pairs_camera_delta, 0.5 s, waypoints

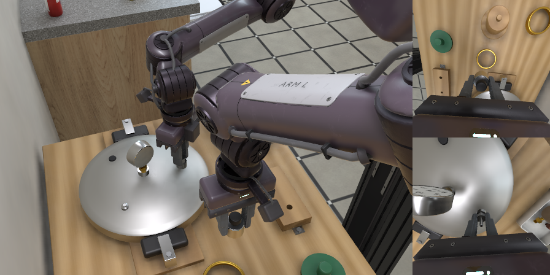R -59 44 945, 1 72 70, 45 -63 63, 17. L 49 148 702, 0 71 70, -93 26 -26, 33. Base. Camera 779, 0 -71 -70

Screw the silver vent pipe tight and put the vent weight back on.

R: position x=-1 y=+0 z=+0 rotation rx=+0.1 ry=+0.0 rz=-0.1 grip=+17 | L: position x=-1 y=-1 z=+0 grip=-33
